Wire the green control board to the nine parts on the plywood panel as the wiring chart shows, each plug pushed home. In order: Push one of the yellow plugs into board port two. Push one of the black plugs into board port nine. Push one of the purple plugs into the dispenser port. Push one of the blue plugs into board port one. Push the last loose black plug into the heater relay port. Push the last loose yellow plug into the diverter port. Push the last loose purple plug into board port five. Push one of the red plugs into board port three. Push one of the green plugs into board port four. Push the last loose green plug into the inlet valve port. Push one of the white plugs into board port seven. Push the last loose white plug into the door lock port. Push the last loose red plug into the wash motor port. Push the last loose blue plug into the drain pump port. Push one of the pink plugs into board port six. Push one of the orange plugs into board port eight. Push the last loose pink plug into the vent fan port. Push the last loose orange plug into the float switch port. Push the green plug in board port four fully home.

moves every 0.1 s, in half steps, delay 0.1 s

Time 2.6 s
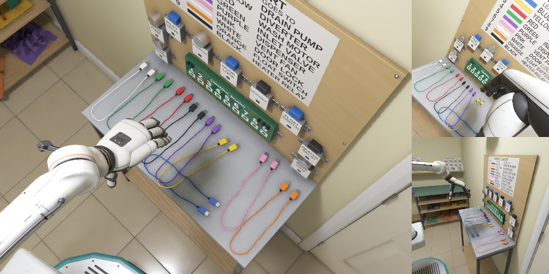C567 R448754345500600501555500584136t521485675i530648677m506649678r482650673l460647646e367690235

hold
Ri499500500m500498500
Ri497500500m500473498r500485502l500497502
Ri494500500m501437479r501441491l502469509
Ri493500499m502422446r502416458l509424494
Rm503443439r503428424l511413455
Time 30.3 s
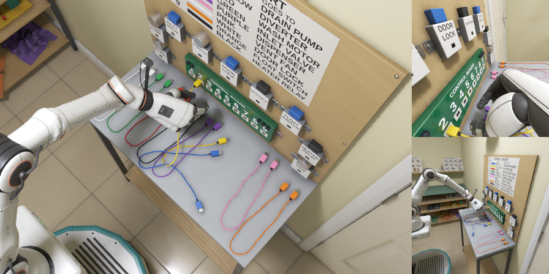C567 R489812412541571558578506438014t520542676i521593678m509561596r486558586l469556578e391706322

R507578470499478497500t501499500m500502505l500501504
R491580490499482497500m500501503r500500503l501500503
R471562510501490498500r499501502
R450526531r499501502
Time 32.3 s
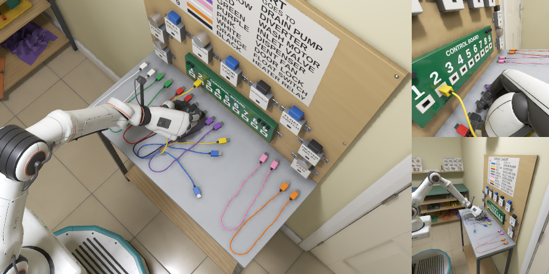C567 R481834418535570562585504447015t521541677i522593678m509562605r486557594l470556585e394715332

R501516498
hold
R499502497t500499500
hold
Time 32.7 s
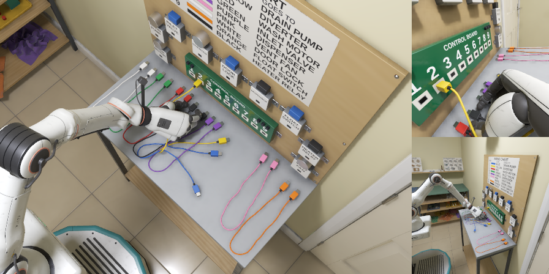C567 R481837419536570561584503446015t521541677i522592678m509562605r486557594l470556585e395717334

hold
Rt500505500i500496500
hold
R499502497i500496500
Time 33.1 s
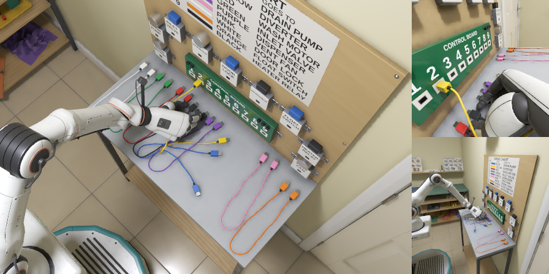C567 R481837418536570561584503446012t522543677i522591678m509562605r486557594l470556585e395717334

Rt500504500i500495500
Rt500504500
Rt500504500i500495500
Rt499501500i500495500
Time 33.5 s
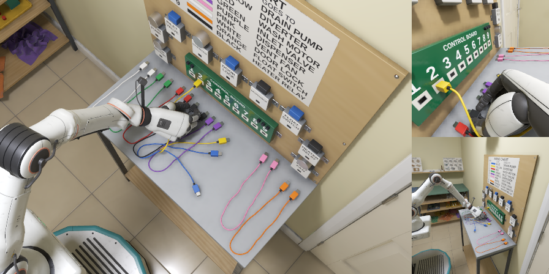C567 R481837418537570561584503446005t522548677i522586678m509562605r486557594l470556585e395717334

Rt500505498i501494498r500500499l500500499
Rt501512497i502488496m500500496r500500496l500500496
Rt501517495i502483494l501500496
Ri502484495m500500495r500500496l501501496
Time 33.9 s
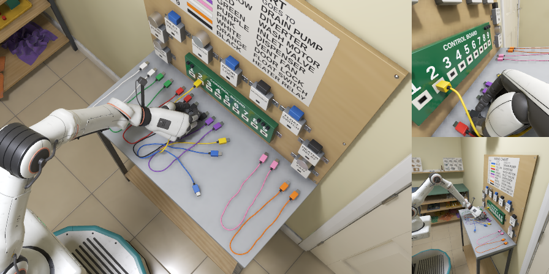C567 R481837418536570561584503446003t522549676i523584678m509562603r486557591l470556582e395717334

Rm500500495r500500496l501501496
Rr500500496
Rm500500496r500501496l501501497
Rm500500496r500501496l500501497
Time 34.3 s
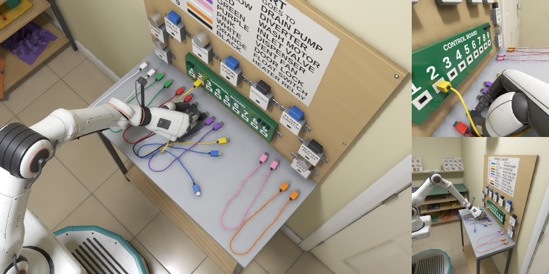C567 R481837418536570561584503446003t522549676i522583678m509563597r486557586l470557578e395717334

hold
Rm500500496r500501496l500501497
R496490492t501519494i503482494m500500496l500501497
R490472486m500500496r499501497
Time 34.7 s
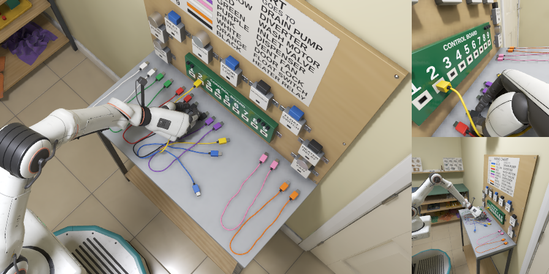C567 R481837418536570561584503446003t522549676i522583678m509563593r486558582l470558574e395717334

R490458469t502516495i503484495m500501497r499502498l500501498
R499458444500502500500t502514496i502486495m500501498
R513462424500504500500t503516495i502484494r500502499
R522464412500506500500t503518495i502482494r500502499
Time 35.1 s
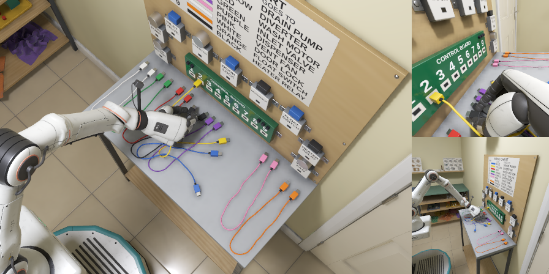C567 R481829409537570561584503445003t520550676i523583678m509564590r486560580l469559572e392710328

R533468410t503519494i503481493
R545470412498504499500
R556474418498506499500
R562478420500508500500
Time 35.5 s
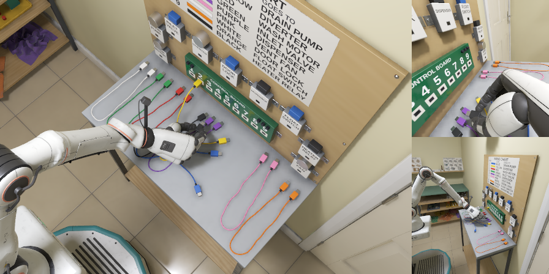C567 R489822390539571559582503442002t520550676i523583678m509564589r486561579l469559572e392703316

R563478423500506500500t503517495i503483494
R563478423500506500500t502515496i502485495
R567476423498506499500t503517495i503483494
R569476430498506499500t503519494i503481493
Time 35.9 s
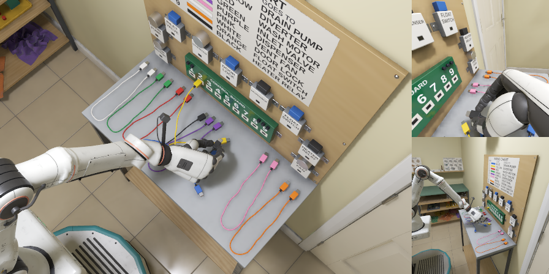C567 R505817372541571557579503439003t520550676i523583678m509564589r486561579l469559572e396700306

R576474451500506500500
R583476488500506500500t503517494i502483494
R585478523t503519494i502481494
R572482542
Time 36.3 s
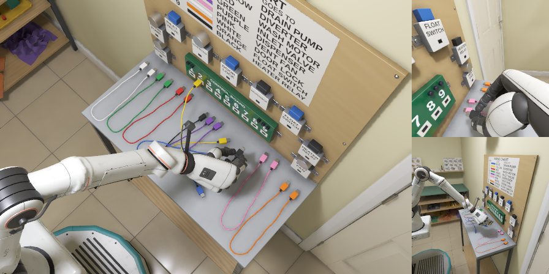C567 R521813367542571556577504437002t520550676i523583678m509564589r486561579l469559572e401701304

R557484547
R537490537i503481493
R519494524
R507496511
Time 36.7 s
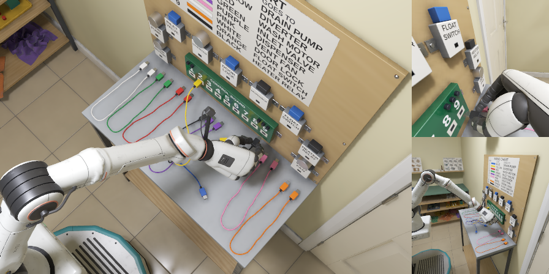C567 R533811375543571556577504436002t520550676i522583678m510564589r486561579l469559572e408707309

hold
R498498499501500498500t503513496i502487495
Rt502508498i501491497m500500499
R498498499
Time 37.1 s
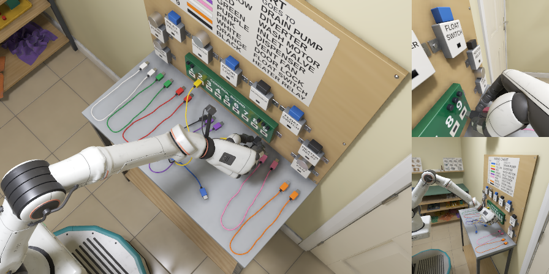C567 R533811376543571556577503436003t520550676i522584678m510564589r486561579l469559572e409708309

hold
hold
hold
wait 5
R504498501504502506500t502510497i502490497m500500501
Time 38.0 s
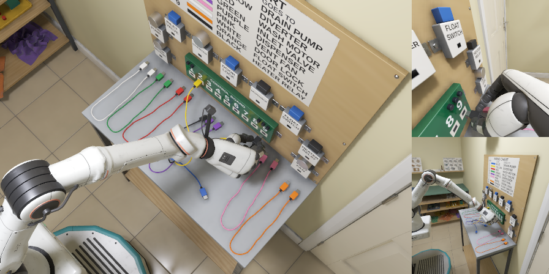C567 R533810376543571556577503436003t520549677i522584678m510564588r486561579l469559572e409708309

R509498505509502510500t502511497i502489497
R512496507506500507500t502513496i502488496
R510498508t502515495i502485495
Rt502513496i502487496
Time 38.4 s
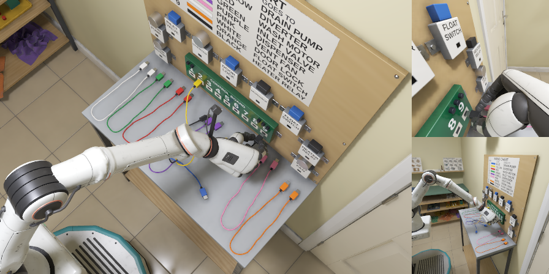C567 R535810377541570558576509436003t520549676i523584678m510564589r486561579l469559572e410709309

R499498502t502511497i501489497
hold
hold
Rt503513496i503486495
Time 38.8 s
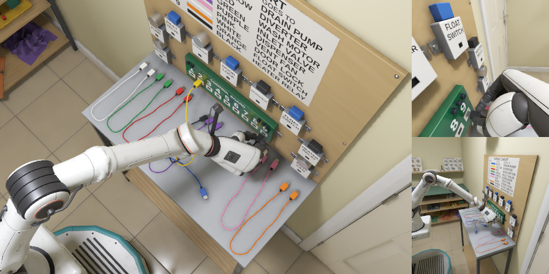C567 R536810378540571558576509436003t520550676i522584678m510564589r486561579l469559572e411709310

Rt503515496i503483495
Rt503517495i503482494
Rt503519494i503480493
R500498500502500501500t503520494
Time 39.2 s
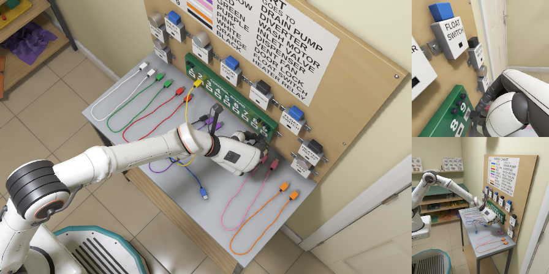C567 R536810378540571558576509436002t520550676i523584678m510564589r486561579l469559572e411709310

Rt504522492i504477491
Rt504523492i504476491
R499498502500502500500
R503498510501506498500
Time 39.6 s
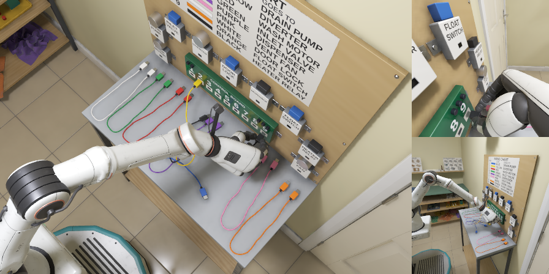C567 R536810378540570559576510436002t520551676i523583678m510564589r486561579l469559572e411709310

R504498512501508498500
R501500509502506501500
R500498506
R500498504502500501500
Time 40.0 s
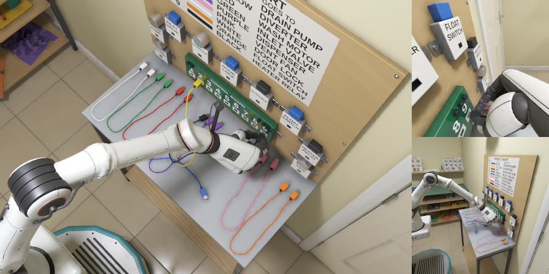C567 R536810379543570557573510432001t519551676i524584678m510564589r486561579l469559572e411710311

R502500507502502501500
R505500510503504503500
R506500513504506506500t507522493
R507502515506506507500
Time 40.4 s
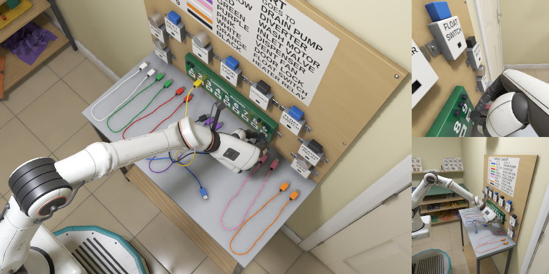C567 R537810379543570557571513430001t518551676i524584678m510564589r486561579l469559572e411711312

R508502518505504504500
R506502517503502503500
R505500515t505523492
R505502515
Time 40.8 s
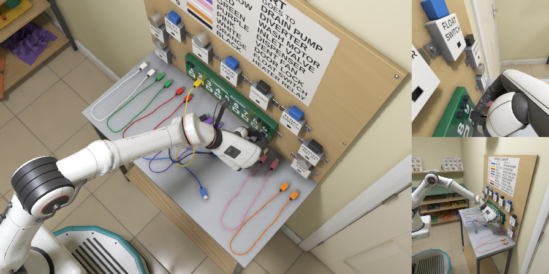C567 R537810381543570557567517428001t518551676i524583678m510564589r486561579l469559572e412712313

hold
hold
R500500504t505518494i502481493
R497498497500500500500t502507498i501492498
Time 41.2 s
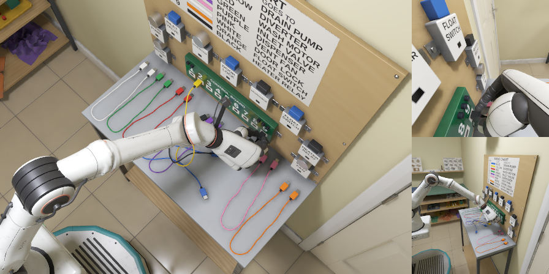C567 R537810381543570557567517428001t517551676i523584678m510564589r486561579l469559572e412712313

R500498496t500499500i500501500
R497496497t500499500
R489488489t500499500i500502500
R478478485t500498500i500502500
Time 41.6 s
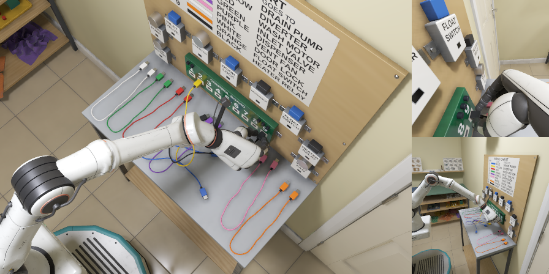C567 R536810380543570557567517428005t517549676i523586679m510564589r486561579l469559572e411711312

R460480494499500497500t500495500i499504499m500499502r500499501l500499501
R443492511497502497500t502493500i499506499m500497505r500498506l501498505
R429506531495504496500t503494501m500496507r500498505l501496506
R421514547493506495500i499503500m499499509r500498509l501498508
